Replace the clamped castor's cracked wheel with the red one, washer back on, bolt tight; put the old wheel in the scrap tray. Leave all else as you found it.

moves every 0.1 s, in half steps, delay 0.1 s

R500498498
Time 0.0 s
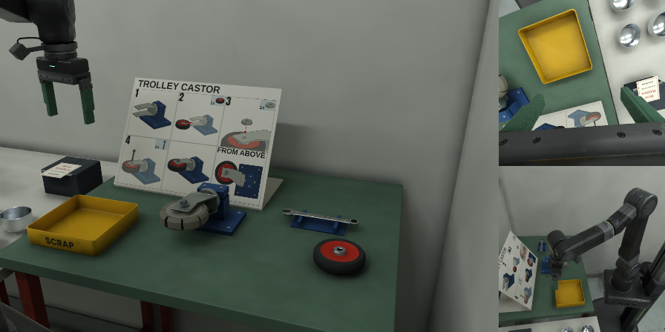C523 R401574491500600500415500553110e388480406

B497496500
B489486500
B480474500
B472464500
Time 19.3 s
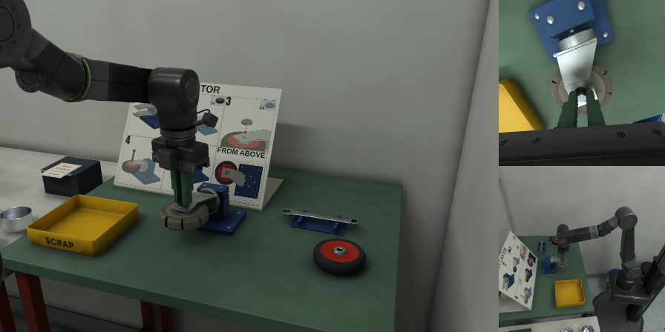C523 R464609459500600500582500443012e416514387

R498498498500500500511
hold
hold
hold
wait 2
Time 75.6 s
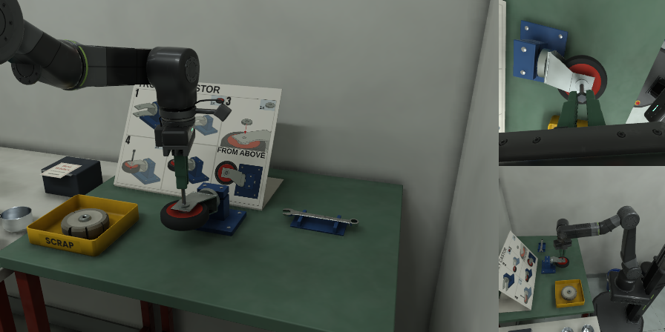C523 R464600459500600500498500400012e415514385

R500526498
R500520498
R500518498
R498516498
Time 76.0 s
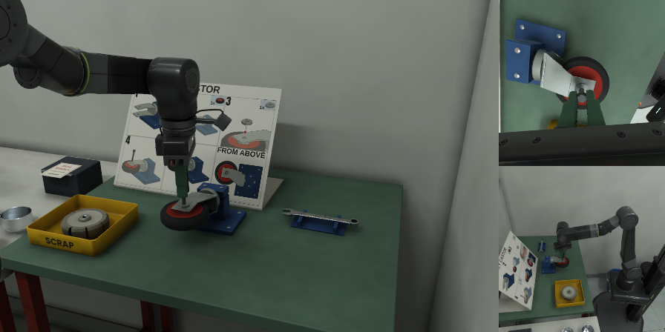C523 R464605459500600500498500400012e416514387

R500512498
R500510498
hold
hold
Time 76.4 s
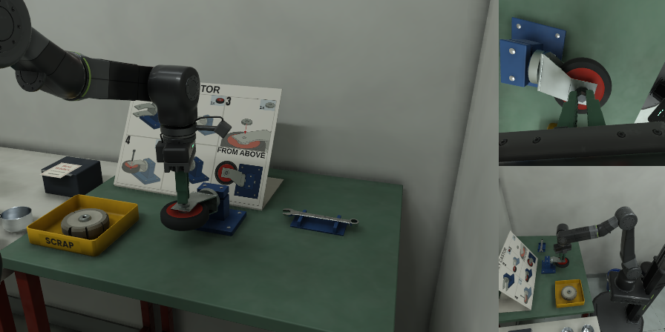C523 R464608459500600500498500400012e416515388

R500502498500544500500
R500502498500590500500
R500502498500606500500
R500502498500608500500
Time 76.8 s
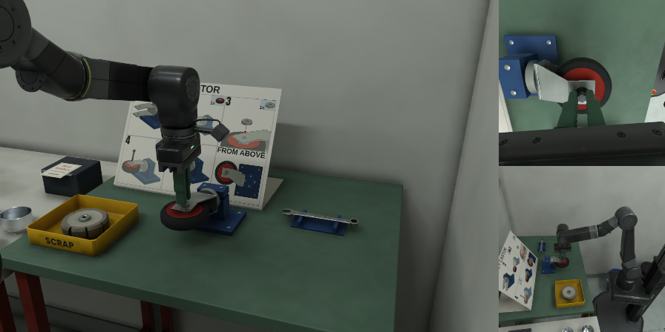C523 R464608459500600500457500410012e416515388

R500502496500610500500
R500502496500610500500
R500502496500608500500
R500502496500608500500
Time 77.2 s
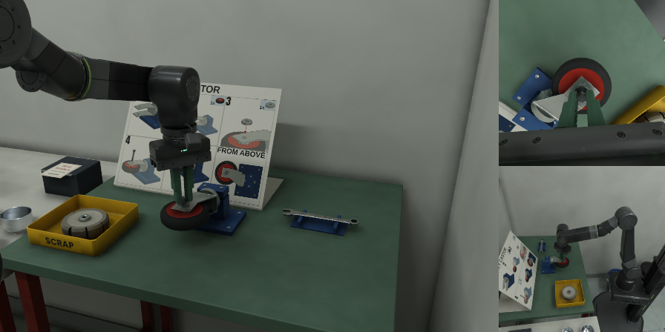C523 R464608459500600500405500469012e416515388

R500502496500608500500
R500502496500608500500
R500502496500610500500
R500502496500610500500
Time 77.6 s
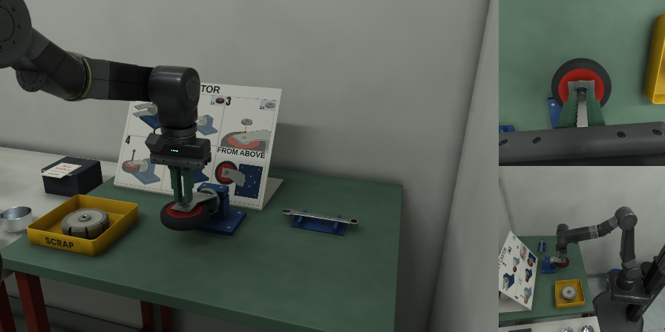C523 R464608459500600500412500548012e416515388

R500502496500608500500
R500502496500608500500
R500502496500608500500
R500502496500608500500
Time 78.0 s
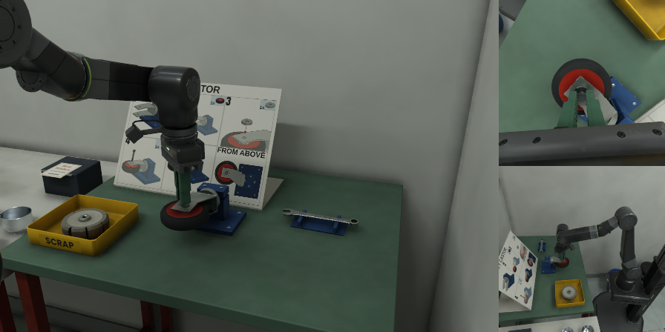C523 R464608459500600500474500597012e416515388

R500502498500610500500
R500502498500610500500
R500502498500608500500
R500502498500608500500
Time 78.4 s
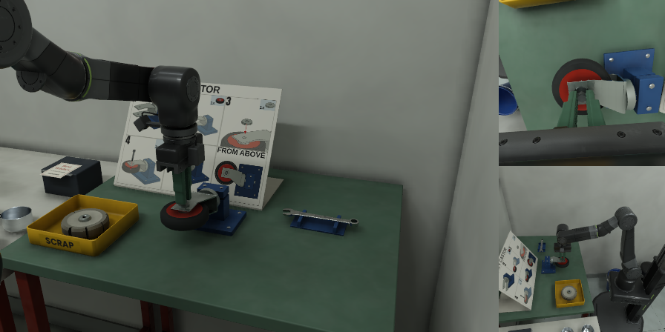C523 R464608459500600500553500585012e416515388

R500502498500610500500
R500502498500610500500
R500502498500608500500
R500502498500600500500
